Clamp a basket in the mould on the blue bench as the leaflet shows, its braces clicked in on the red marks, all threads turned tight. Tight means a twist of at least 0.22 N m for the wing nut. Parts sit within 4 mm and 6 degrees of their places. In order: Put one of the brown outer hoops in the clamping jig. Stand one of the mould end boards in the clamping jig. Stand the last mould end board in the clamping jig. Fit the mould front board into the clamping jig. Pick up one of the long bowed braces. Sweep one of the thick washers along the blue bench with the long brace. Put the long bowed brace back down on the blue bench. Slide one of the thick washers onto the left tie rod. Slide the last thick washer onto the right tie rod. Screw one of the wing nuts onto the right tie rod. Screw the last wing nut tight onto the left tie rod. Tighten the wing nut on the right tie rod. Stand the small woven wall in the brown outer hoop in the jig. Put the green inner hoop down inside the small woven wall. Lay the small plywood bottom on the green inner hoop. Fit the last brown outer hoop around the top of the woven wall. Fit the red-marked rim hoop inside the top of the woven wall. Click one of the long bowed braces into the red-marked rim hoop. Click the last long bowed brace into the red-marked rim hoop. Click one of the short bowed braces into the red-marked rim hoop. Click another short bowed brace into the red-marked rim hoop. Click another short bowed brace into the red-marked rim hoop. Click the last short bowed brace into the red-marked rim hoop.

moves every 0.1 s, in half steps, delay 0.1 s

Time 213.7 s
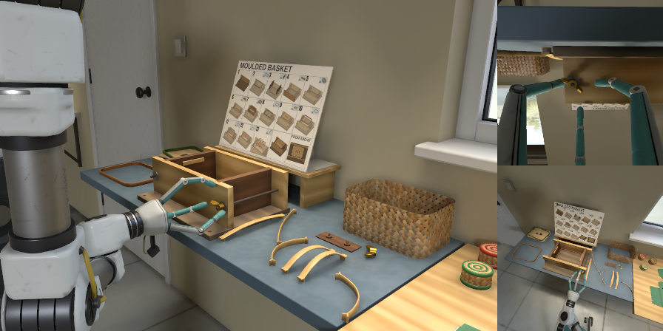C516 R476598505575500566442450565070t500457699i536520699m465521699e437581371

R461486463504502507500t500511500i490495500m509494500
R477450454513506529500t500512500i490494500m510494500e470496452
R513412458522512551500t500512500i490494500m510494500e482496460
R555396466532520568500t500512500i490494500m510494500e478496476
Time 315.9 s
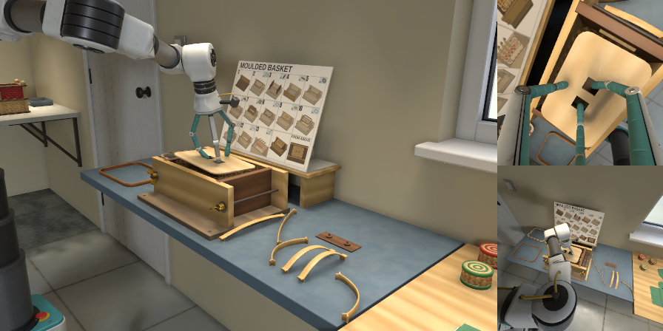C516 R476584557512598518426521436052t500466699i527516699m473517699e426492464

R517502498i526505501m473505501
R523502498
R516502499i527505501
R504504499500500497500m472505501
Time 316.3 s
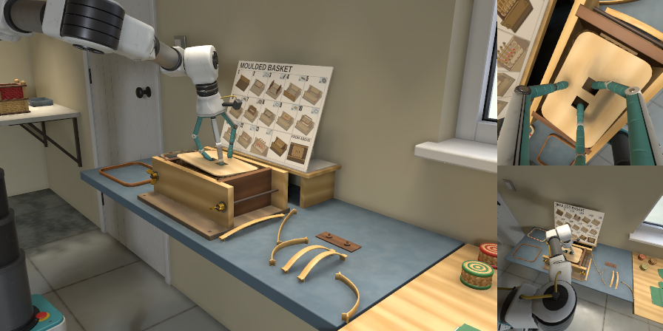C516 R479585557513597519426522436053t500466699i527517699m472517699e426492464

R497508500500500492500
R494512500501500489500i530503501
R492516500501500486500
R489516499501500489500i531503501m472504502
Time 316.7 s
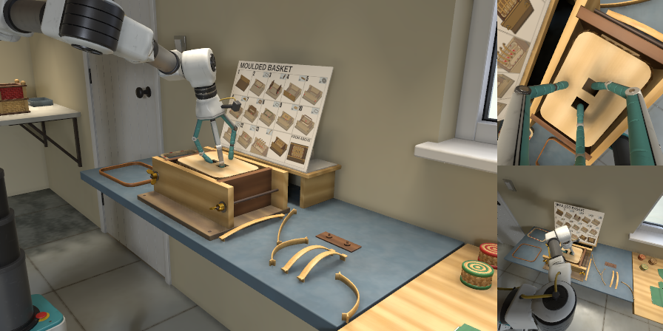C516 R479587557517597519427525437053t500466699i526518699m471517699e426492464

R487514501
R487510501500500497500i532503501
R490504501
Ri532504501
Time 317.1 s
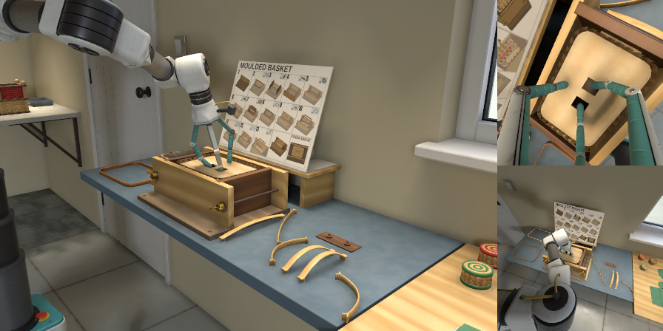C516 R478590557521596519428528437053t500466699i527517699m472517700e425493463

Ri533504501
Rm470505501
hold
R497502500i533505500
R497534503i534505500m469505500
R498572504m468505500
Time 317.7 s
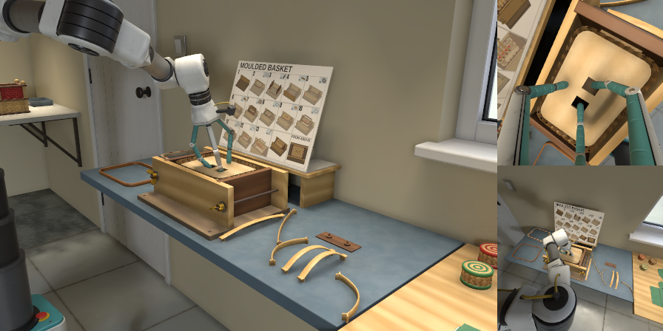C516 R478590557521596519428528437053t500466699i528516699m473517700e425493463

R497594505e514532528
R498592504i534505500e513530526
R497566500i535505500m467506500
R495542497m466506500
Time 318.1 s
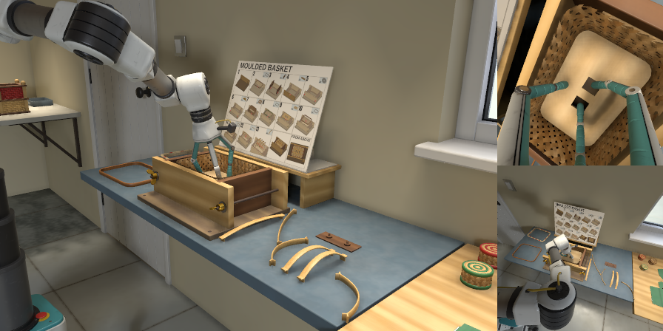C516 R478602557520596519428528437052t500466699i528517699m473516699e427497467

R496518496
Rm465506500
Ri536505500
Rm464506500
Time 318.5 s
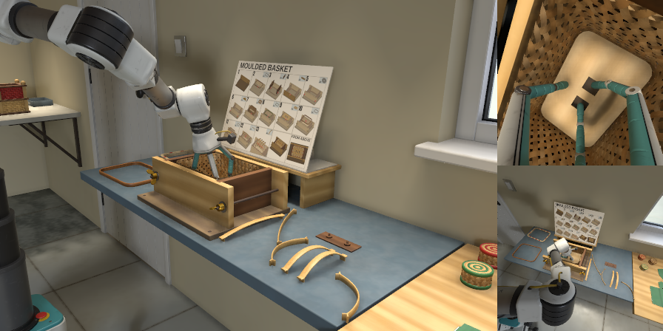C516 R478610557521596519428528437053t500466699i528517699m473516699e428499468

hold
Ri537505500m463507500
Rt500505500i506499501m494499501
Ri499498500m500498500
Rt500505500i497497500m502498500
Rt500504499i493496499m507496499
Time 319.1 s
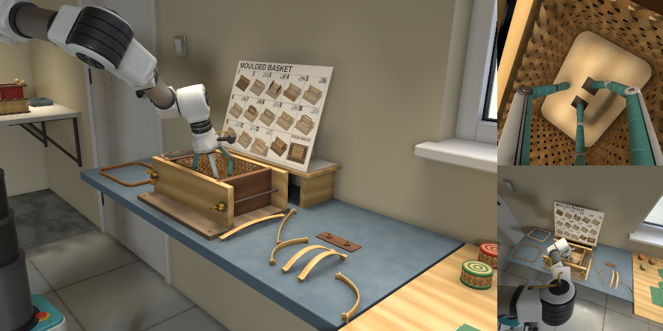C516 R478610557521596519428528437048t500470699i527515699m473515699e428499468

Rt500516496i479488494m522488494
Rt500526491i467482487m534481487
Rt500496502i505504502m494503502
Ri513511504m486511504
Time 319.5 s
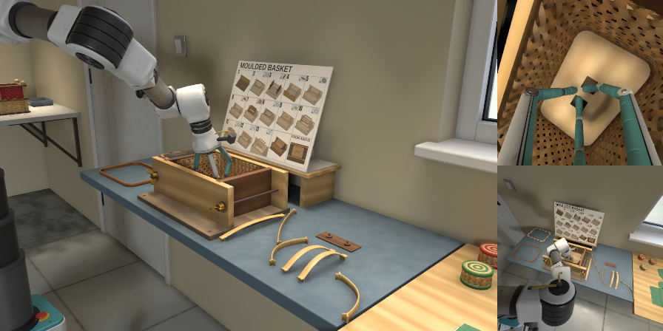C516 R478610557521596519428528437010t500492693i513503695m488503695e428499468

Ri515514505m484514505
Rt500495501i507505502m493505502
Ri500499500m500499500
hold
Rm502499499
hold
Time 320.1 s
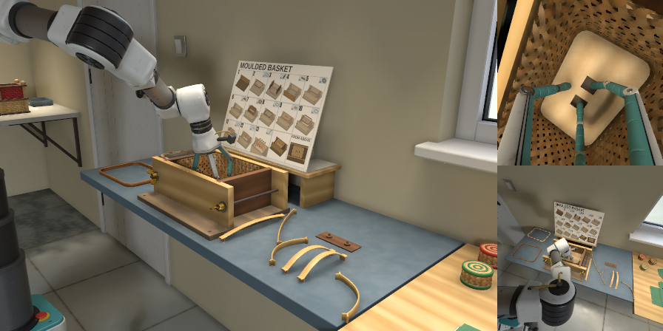C516 R478610557521596519428528437044t500472700i525514700m475514700e428499468

R494498500m501500500
R492498497
R489498494
R489496491
R489496494
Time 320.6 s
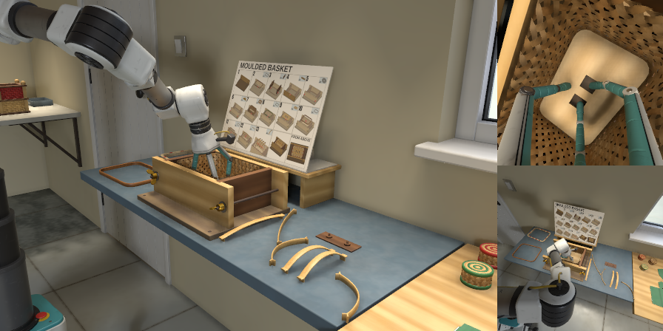C516 R477610556521596519428528437043t500472700i525514700m476514700e427499468

hold
hold
Ri499501500
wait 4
R497498497
hold
hold
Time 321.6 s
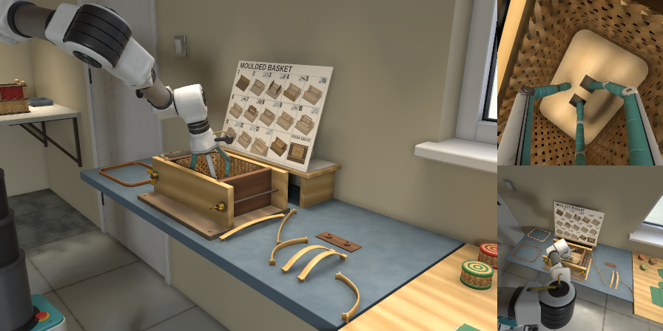C516 R476610556521596519428528437042t500472700i524514700m476514700e427498467

hold
R503474506t500504500i497500500m503499500
R508448509t500506500i496498500m505498500
R507410510i496497500
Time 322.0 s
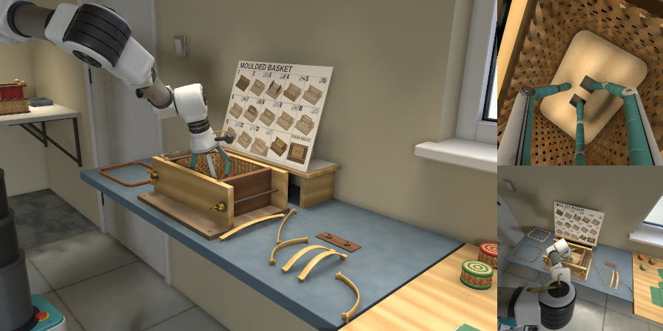C516 R477608556521596519428528437039t500474700i522514699m477513700e427498467

R501388504t500505499i495496499m505497499
R497370503t500514495i483490494m517490494
R493370504499500501500t500501500i499500500m500499500
R473388530494500505500t500496502m496502502
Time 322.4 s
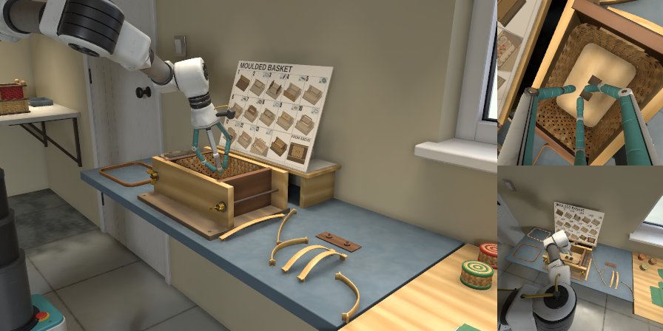C516 R478590557521596519428529437012t500486697i510506696m490506696e425493464

R451414560491500508500
R428448588489500512500m497502501
R421474600489500512500t500499500
R416496604490498509500e542538589
